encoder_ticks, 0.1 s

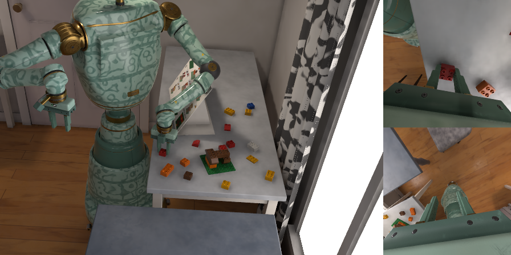R joints -9 77 22 133 133 -131 -41, 303 -399 310, 0 0 -100, -81 -59 0, 45. L joints 63 16 -107 93 79 -82 57, 340 41 18, 0 1 -100, 82 57 1, 30. Torso joints 376. Base. Camera 1537 -829 1265, -61 52 -60, 61 79 7
1942,2923,2302,3556,3563,557,1585,45,2765,2232,833,3108,2943,1112,2698,30,376,0,0,2048

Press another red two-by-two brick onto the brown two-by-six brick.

1941,2923,2303,3557,3564,557,1586,45,2795,2250,848,3143,2981,1089,2729,21,376,0,0,2048
